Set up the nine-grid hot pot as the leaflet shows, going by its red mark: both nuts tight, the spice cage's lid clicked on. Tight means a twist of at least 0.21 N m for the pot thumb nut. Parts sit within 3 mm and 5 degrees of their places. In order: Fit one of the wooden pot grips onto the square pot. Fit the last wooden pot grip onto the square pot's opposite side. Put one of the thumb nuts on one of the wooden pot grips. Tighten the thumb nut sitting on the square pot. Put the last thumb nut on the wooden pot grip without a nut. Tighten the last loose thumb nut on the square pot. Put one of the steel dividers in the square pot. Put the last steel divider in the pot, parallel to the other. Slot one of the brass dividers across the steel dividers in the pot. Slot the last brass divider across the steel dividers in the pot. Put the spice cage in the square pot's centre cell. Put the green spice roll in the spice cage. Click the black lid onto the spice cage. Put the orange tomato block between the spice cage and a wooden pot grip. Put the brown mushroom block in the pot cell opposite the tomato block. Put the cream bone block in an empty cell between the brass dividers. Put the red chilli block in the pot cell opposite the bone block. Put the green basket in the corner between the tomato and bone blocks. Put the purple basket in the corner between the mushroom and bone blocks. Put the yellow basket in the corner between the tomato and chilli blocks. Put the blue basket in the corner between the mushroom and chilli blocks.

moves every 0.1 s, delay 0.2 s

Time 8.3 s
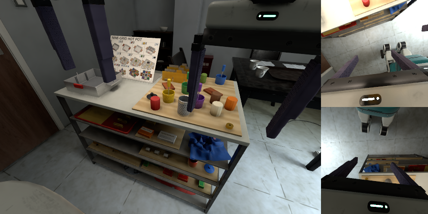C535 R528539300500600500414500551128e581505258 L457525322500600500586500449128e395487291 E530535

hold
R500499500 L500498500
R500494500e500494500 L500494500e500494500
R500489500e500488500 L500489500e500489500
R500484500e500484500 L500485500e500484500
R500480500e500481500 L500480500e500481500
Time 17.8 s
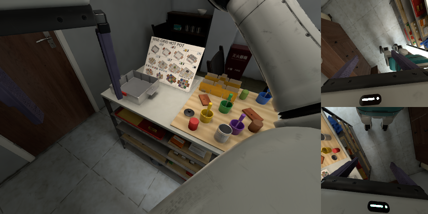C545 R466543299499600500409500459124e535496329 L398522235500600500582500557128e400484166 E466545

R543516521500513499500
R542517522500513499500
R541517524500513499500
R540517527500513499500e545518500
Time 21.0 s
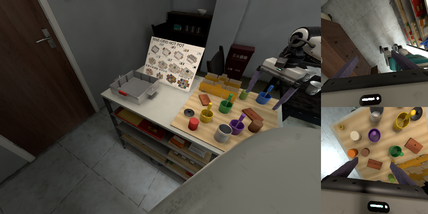C545 R619602370499600499460501592124e620540297 L398522235500600500582500557128e400484166 E466545

R521509514501507499500
R512506509501504499500
R505502505
R501501502
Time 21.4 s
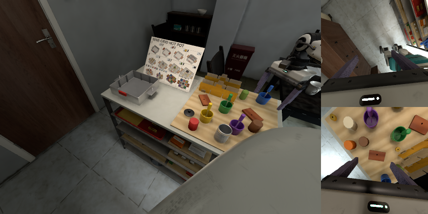C545 R631607375499600499472501596124e617539302 L398522235500600500582500557128e400484166 E466545

hold
hold
R500500501500501500500
hold
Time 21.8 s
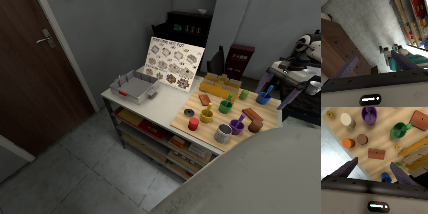C545 R632608377500600500473500596124e616538304 L398522235500600500582500557128e400484166 E466545

hold
R500509500
R500519500
R499530499
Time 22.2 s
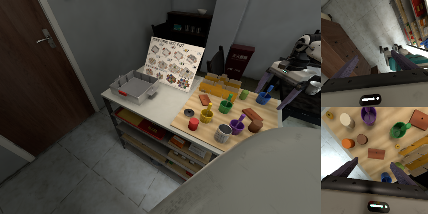C545 R632608377500600500474500596124e616538304 L398522235500600500582500557128e400484166 E466545

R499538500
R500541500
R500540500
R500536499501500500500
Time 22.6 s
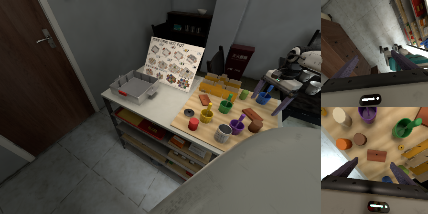C545 R632623377500600499474501596124e614538307 L398522235500600500582500557128e400484166 E466545

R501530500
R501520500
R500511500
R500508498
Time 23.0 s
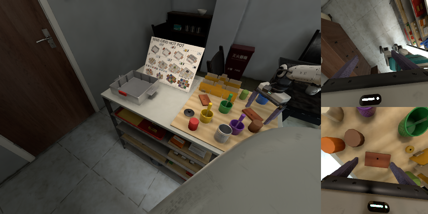C545 R632638377500600500474500597124e610539312 L398522235500600500582500557128e400484166 E466545

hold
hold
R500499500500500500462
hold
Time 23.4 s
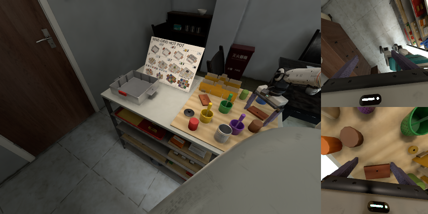C545 R632640376500600500474500596124e609539313 L398522235500600500582500557128e400484166 E466545

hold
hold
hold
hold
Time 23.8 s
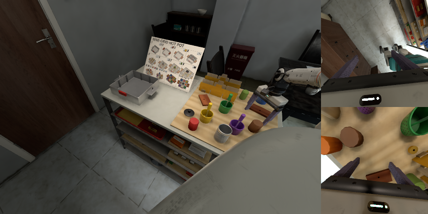C545 R632640376500600500474500596092e609539313 L398522235500600500582500557128e400484166 E466545

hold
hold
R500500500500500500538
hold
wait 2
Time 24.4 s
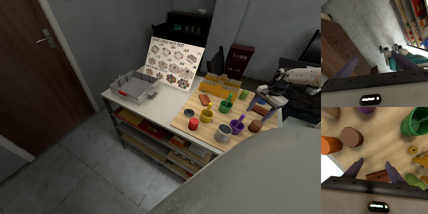C545 R632640376500600500474500596099e609539313 L398522235500600500582500557128e400484166 E466545

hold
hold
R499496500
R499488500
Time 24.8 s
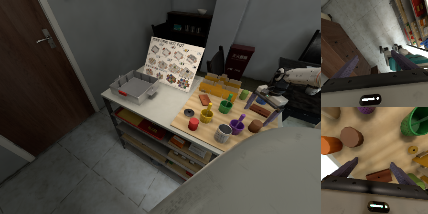C545 R632640376500600500474500596124e609539313 L398522235500600500582500557128e400484166 E466545

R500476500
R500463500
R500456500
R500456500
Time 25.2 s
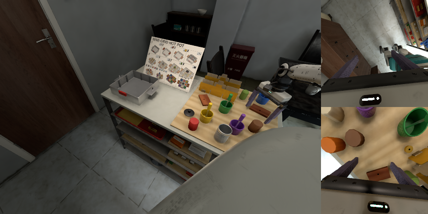C545 R632630377500600500474500596124e614538307 L398522235500600500582500557128e400484166 E466545

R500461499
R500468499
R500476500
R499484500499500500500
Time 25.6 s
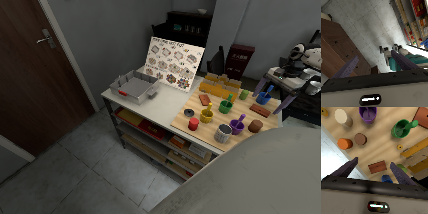C545 R632612376500600501474499596124e617538303 L398522235500600500582500557128e400484166 E466545

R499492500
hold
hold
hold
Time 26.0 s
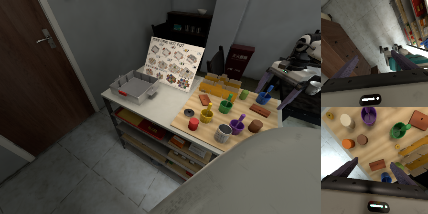C545 R632608376500600500474500596124e616538303 L398522235500600500582500557128e400484166 E466545

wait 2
R503499497
R507498493
R513497486
R518495481
R519494480
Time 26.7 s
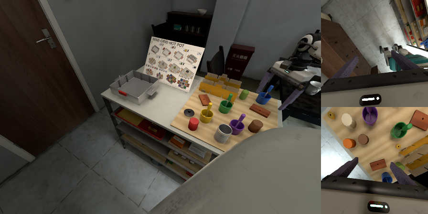C545 R634607374500600500474500596124e618538300 L398522235500600500582500557128e400484166 E466545

R518495481
R513497486
R508498491
R504499496
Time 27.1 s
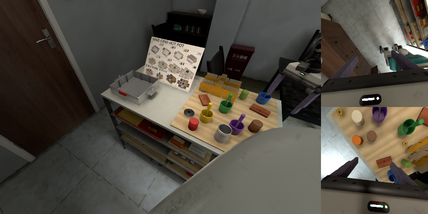C545 R642605366500600500474500596124e621538293 L398522235500600500582500557128e400484166 E466545

hold
hold
B501500499
B508500496
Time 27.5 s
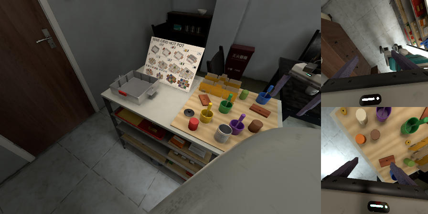C545 R644604364500600500474500596124e622538292 L398522235500600500582500557128e400484166 E466545

B521500491
B536500485
B547499480
B554499478
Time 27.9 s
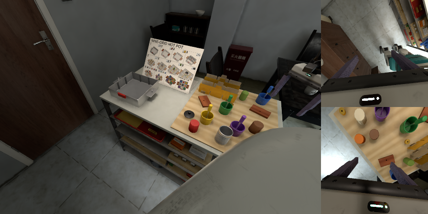C545 R644604364500600500474500596124e621538293 L398522235500600501582500557128e400484167 E465545

R501501500 B557499477
R501500499 B554499477
B547499479
B537499484
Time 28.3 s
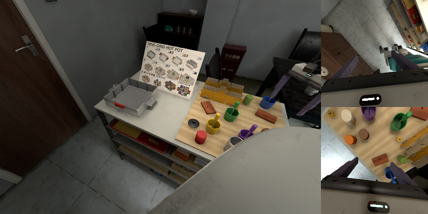C545 R644604364500600500474500596124e622538292 L398522235500600500582500557128e401484166 E466545

R500500499 B524499490
hold
hold
hold
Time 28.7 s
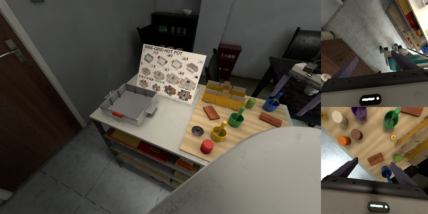C545 R644604364500600499474501596124e622538292 L398522235500600500582500557128e401484165 E466545

hold
hold
R500500501
hold
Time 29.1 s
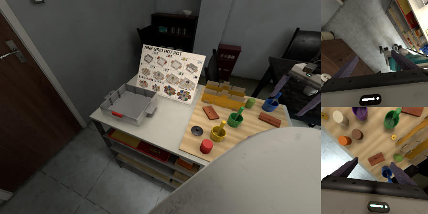C545 R644604364500600500474500596124e622538292 L398522235500600500582500557128e400484166 E466545

hold
hold
R500500500500503500500
R501500500500506500500
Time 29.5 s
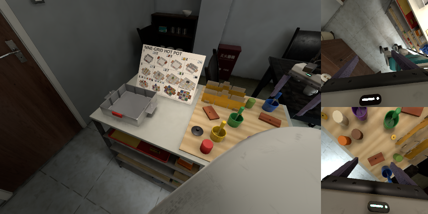C545 R644604364500600500474500596124e622538293 L398522235500600500582500557128e400484166 E466545

R501500501500510500500
R501500502500514500500
R501500501500516500500
R501500501500517500500
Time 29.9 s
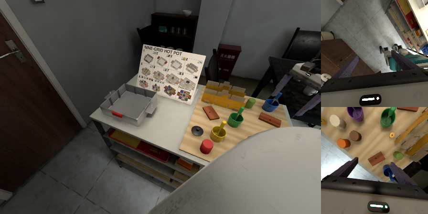C545 R644604365500600500489500599124e621538293 L398522235500600500582500557128e400484166 E466545

R502500501500518500500
R502500501500518500500
R502500502500517500500
R501500502500517500500
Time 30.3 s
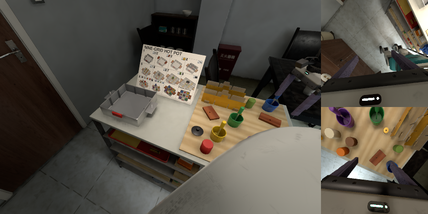C545 R645604365500600500516500599124e621538294 L398522235500600500582500557128e400484166 E466545

R501500501500517500500
R501500502500517500500e498503502
R501500502500518500500
R502500501500518500500
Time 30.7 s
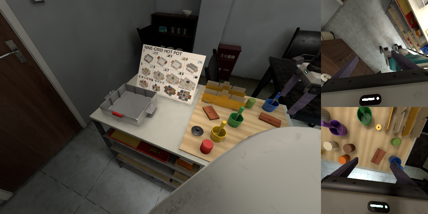C545 R645604366500600500542501591124e621538295 L398522235500600500582500557128e400484166 E466545

R502500500500517500500
R502500501500517500500
R502500502500517499500
R501501502500517499500
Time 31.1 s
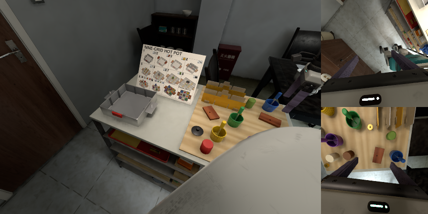C545 R646604366499600500565501576124e620538296 L398522235500600500582500557128e400484166 E466545

R501501501500517500500
R502500501500517500500
R501500502500517500500
R501500502501517500500
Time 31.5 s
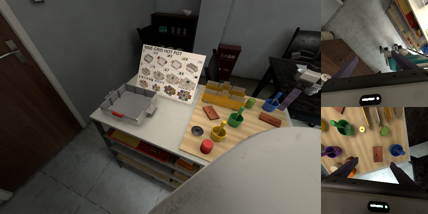C545 R647604367500600499583500555124e620537297 L398522235500600500582500557128e400484166 E466545

R502500501501518500500
R502500501500518500500
R501500501500517500500e498503504
R501500501500517500500
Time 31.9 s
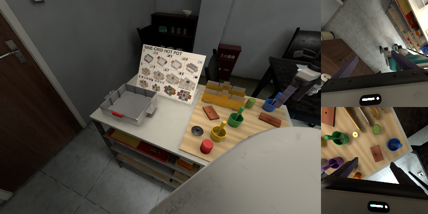C545 R647605368500600500595500530124e619537298 L398522235500600500582500557128e400484166 E466545

R502500501500517500500
R502500501500517500500
R501500502500517500500
R501500502500517500500
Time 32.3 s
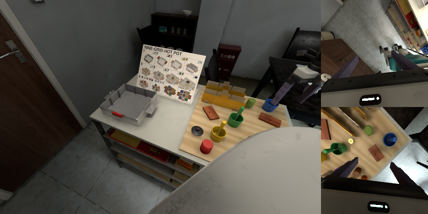C545 R648605368500600500600500507124e619538299 L398522235500600500582500557128e400484166 E466545

R501500502500517500500
R502500501500518500500
R502500501500518500500
R502500501500517500500
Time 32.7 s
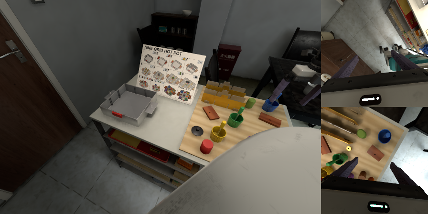C545 R649605369499600500597500476124e618537300 L398522235500600500582500557128e400484166 E466545

R501501501500517500500
R501502502500517500500
R502504502500516499500
R501506501500515500500
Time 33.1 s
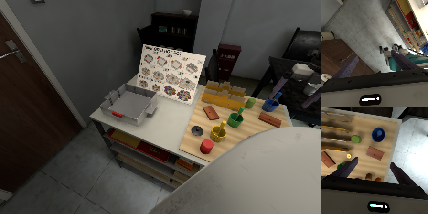C545 R649605369499600500587501451124e617537301 L398522235500600500582500557128e400484166 E466545

R501506501500511500500
R501504500500507500500
R500502500500504500500
hold
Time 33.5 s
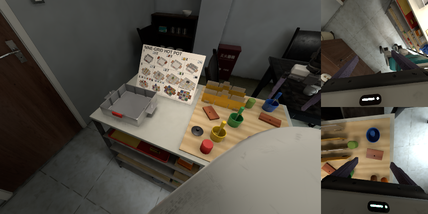C545 R650607370500600500578500437124e617537302 L398522235500600500582500557128e400484166 E466545

hold
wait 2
R500510500
R500520500
R500530500
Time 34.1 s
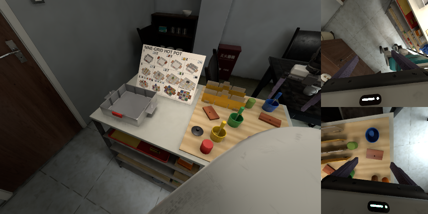C545 R650608370500600500576500435124e617537302 L398522235500600500582500557128e400484166 E466545

R501538501500499500500
R501542501
R501540501
R501535501
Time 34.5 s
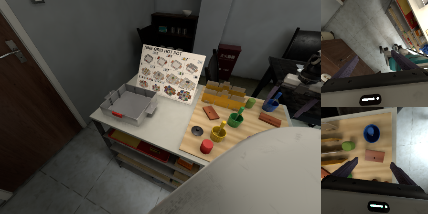C545 R650623370500600500577500436124e614538308 L398522235500600500582500557128e400484166 E466545

R501531501
R500522501
R499513501
R500506501
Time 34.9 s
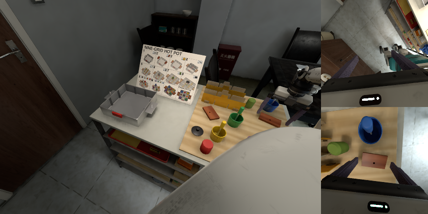C545 R651638370500600499577500436124e607544316 L398522235500600500582500557128e400484166 E466545

hold
hold
R499499500500500500462
hold
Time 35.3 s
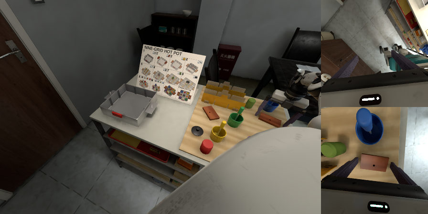C545 R651641370500600500577500436124e605546317 L398522235500600500582500557128e400484166 E466545

hold
hold
hold
hold
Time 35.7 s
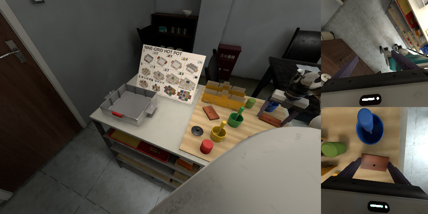C545 R650640370500600500577500436099e606545316 L398522235500600500582500557128e400484166 E466545

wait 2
R500493500
R500484500
R499471499
R499461499
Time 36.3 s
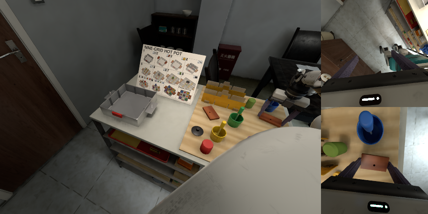C545 R650637370500600500577500436099e608542314 L398522235500600500582500557128e400484166 E466545

R500454500
R500451499e511492483
R498452499e509493487
R494455498e508495488
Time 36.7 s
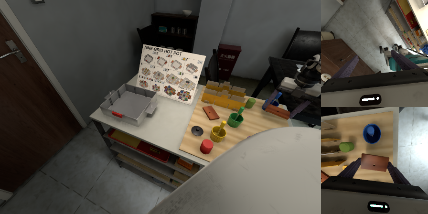C545 R650618370500600500577500436099e616538304 L398522235500600500582500557128e400484166 E466545

R482467496e510497484
R468481494e511497480
R458492492e511498479
R451498491e507496482
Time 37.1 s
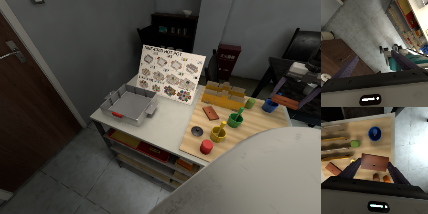C545 R642603369501600501577500436099e620536296 L398523235500600500582500557128e400484166 E466545

R448501491e505498487
R448502491e503499491
R448501491e502500495
R448501491e500500500
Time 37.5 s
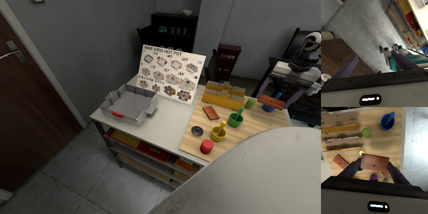C545 R621602365501600501577500436099e623535289 L398522235500600500582500557128e400484166 E466545

R448502491e499500503
R448502491e498500506
R448501491e496501510
R449501491
